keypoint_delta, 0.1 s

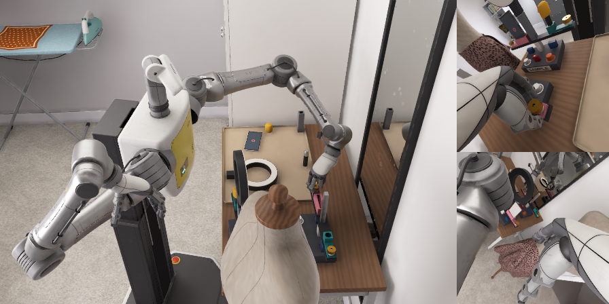R -280 945 845, -8 97 -21, 88 17 45, 104, tips 9 -10 133, 25 112 135, 7 113 135, -11 113 131. L 306 1364 1354, 0 100 0, 66 0 75, 35, tips 14 -25 134, 25 -76 135, 7 -76 135, -11 -43 71. Base. Camera 1515, -2 65 76, 100 4 0

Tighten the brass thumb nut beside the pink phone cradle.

R500500500t500500500i500500500m500500500r500500500 L498499502478501504525500489t500498500i500502500m500502500r500500500 B500500500
